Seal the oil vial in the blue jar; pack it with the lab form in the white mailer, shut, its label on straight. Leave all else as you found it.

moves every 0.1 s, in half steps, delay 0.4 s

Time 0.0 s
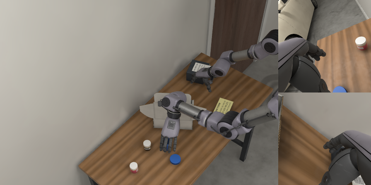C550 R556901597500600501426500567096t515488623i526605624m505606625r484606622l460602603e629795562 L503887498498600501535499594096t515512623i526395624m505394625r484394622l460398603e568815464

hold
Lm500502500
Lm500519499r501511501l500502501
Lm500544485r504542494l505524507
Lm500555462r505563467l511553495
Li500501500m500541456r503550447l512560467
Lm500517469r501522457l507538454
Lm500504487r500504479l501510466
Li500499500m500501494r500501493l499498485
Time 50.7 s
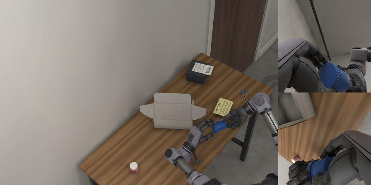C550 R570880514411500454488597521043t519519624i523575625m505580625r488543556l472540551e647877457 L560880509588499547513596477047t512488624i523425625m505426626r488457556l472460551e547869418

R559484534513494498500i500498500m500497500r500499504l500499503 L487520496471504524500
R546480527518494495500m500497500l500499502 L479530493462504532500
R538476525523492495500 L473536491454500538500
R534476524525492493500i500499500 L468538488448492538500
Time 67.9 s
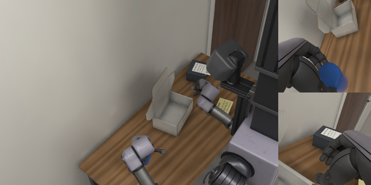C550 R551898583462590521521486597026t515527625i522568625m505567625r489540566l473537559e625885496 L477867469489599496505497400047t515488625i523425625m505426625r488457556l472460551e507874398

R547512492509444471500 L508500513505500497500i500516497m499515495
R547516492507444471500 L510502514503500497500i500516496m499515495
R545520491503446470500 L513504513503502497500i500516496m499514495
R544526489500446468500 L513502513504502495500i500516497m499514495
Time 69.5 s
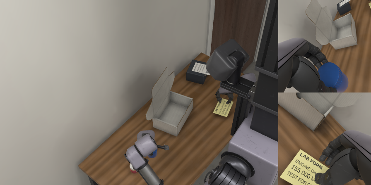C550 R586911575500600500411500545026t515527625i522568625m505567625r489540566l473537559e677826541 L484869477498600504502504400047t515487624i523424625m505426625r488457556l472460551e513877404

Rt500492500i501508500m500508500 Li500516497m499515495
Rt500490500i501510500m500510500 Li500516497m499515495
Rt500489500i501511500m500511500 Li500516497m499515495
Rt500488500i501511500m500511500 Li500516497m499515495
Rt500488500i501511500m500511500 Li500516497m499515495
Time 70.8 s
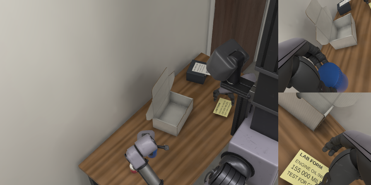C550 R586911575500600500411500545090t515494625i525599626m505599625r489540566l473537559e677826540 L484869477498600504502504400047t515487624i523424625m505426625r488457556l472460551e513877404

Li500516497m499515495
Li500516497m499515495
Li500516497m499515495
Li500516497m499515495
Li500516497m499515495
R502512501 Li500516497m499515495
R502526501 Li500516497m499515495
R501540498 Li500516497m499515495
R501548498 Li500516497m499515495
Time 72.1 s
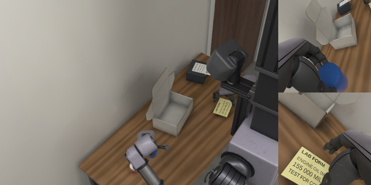C550 R586917575500600500411500545096t515492624i526602626m505602625r489540566l473537559e677842529 L484869477498600504502504400047t515487624i523424625m505426625r488457556l472460551e513877404

R499512502 Li500516497m499515495
Li500516497m499514495
R500500500 Lt502469493i500516497m499514495
Li500516496m499514495
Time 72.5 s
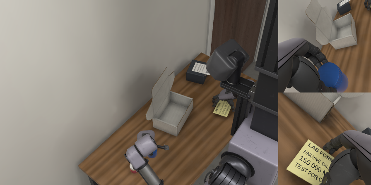C550 R586925574500600500411500545096t515492624i526602626m505602625r489540566l473537559e674852522 L484869477498600504502504400047t515487625i523424625m505426625r488457556l472460551e513877404

Rt500503501i500501500m500498500 Li500516496m499514495
Rt500507501i500497500m500495500 Li500516497m499514496
Rt500510500i499494500m500492500 Li500516497m499514495
Rt500511500i499492499m500490500 Li500516497m499514495
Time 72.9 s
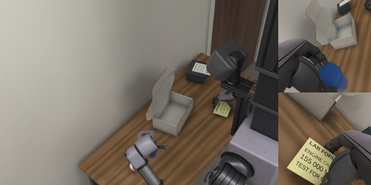C550 R586926574500600500411500545096t515492624i526602626m505602625r489540566l473537559e673853522 L484869477498600504502504400047t516487625i523424625m505426625r488457556l472460551e513877404

Rt500509499m500489500 Li500516497m499514495
Rt500504500i499494499m500494500 Li500516497m499514496
Rt500498500i500503500m500495500 Li500516497m499514496
Rt500503500i500498500m500499500 Li500516497m499514496
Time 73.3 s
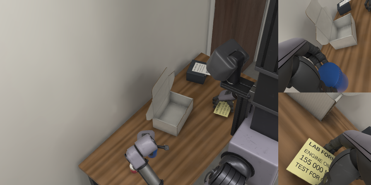C550 R586926574500600500411500545081t515500625i525596627m505596625r489540566l473537559e673853522 L484869477498600504502504400047t516487625i523424625m505426625r488457556l472460551e513877404

Rt500510500i500496500m500498500r500500498l500501499 Li500517497m499515495
Rt500511500i499494501m500498500r500500497l500500497 Lt502469494i500517497m499515495
Rt501509500i500494501m500497500 Li500517497m499515495
Rt501508500i499492501m500497500r500500497l500500498 Li500517497m499515495
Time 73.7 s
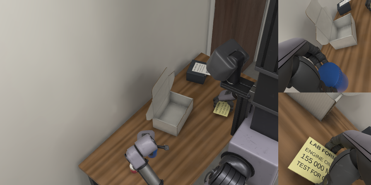C550 R586926574500600500411500545072t515503624i525594625m505587625r489540566l473537559e673853522 L484869477498600504502504400047t516487625i523424625m505426625r488457556l472460551e513877404

Rr500500497l500500498 Lt502470494i500516497m499514495
Rl500500498 Li500516497m499514496
Ri500494500r500500497l500500498 Lt502469493i500516496m499514495
R500498500 Li500516496m499514495
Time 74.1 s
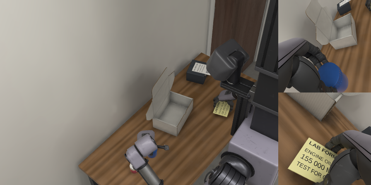C550 R586926574500600500411500545066t515508624i525593625m505586625r489540563l473537556e673853522 L484869477498600504502504400047t515487625i523424626m505426625r488457556l472460551e513877404

R500486500r500501498l500501498 Li500516496m499514495
R500468500 Li500516497m499514495
R496450505503502503500 L503498503502500501500t503469493i500516497m499514495
R489438509510504507500i500494501r500501499l500501499 L505496504504500501500i500516497m499514495
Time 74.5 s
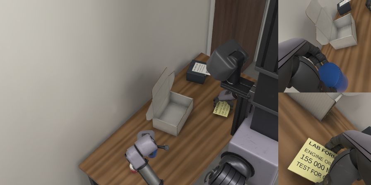C550 R586926574500600500411500545066t515508624i525592625m505585625r489540559l473537554e673853522 L484869477498600504502504400047t515487625i523425625m505426625r488457556l472460551e513877404

R477434512518508514500 L510490503505500504500i500516497m499514496
R465434512525512521500 L513486504508500507500i500516497m499514496
R455434511531512529500r500501499l500501499 L517482507511500506500i500516497m499514496
R449432509536510533500 L520482509511502506500i500516497m499515495
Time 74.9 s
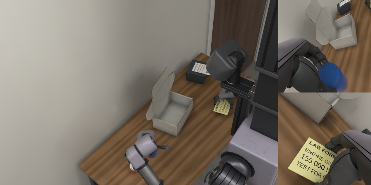C550 R586919575499600502411498546066t515508624i525592625m505585625r488541558l473538552e677842529 L484869477498600505502505400047t514487625i523424625m505426625r488457556l472460551e513877404

R440432504537502535500 L521482507509502505500i500516497m499515495
R432430497539494536500 L521482507510502503500i500516497m499515495
R425436491538484533500 L520480509510502503500t504470494i500516497m499515495
R420442487535476528500 L520480509510502503500i500516497m499515495
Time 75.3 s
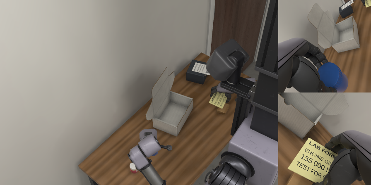C550 R578905578484597521417475550066t515508624i525592625m505585625r488542557l472540551e678843526 L487866479494599511502511401047t514487624i523424625m505426625r488457556l472460551e516878404

R420452487531472522500 L520482509510502503500i500516497m499515495
R422456488527470519500 L521482507510502501500i500516496m499514495
R427462485524472518500 L523482507508502501500t502469493i500516496m499514495
R431466486521472519500 L523480507508502501500i500516496m499514495
